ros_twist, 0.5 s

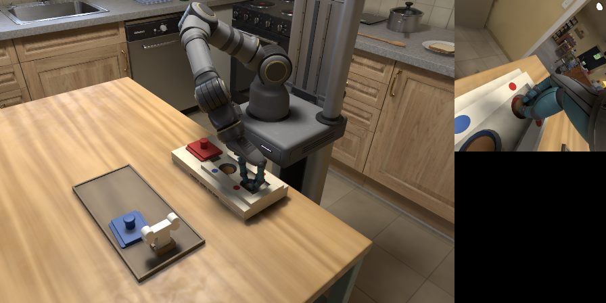R 384 260 44, 0 0 -100, -19 98 0, 9, tips 13 26 104, 18 46 106, 4 49 106. Base. Camera 846 709 565, -54 -63 -56, -77 64 2

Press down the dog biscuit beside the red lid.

twist: {linear: {x: 0.001, y: -0.001, z: -0.010}, angular: {x: 0.00, y: 0.00, z: 0.00}}
gripper: {position: 0.000}
thumb: {thumb_x: -0.002, thumb_y: 0.015, thumb_z: 0.000}
index: {index_x: 0.000, index_y: -0.002, index_z: -0.002}
middle: {middle_x: 0.000, middle_y: -0.008, middle_z: -0.002}
cmd_vel: {linear: {x: 0.000, y: 0.000}, angular: {z: 0.000}}
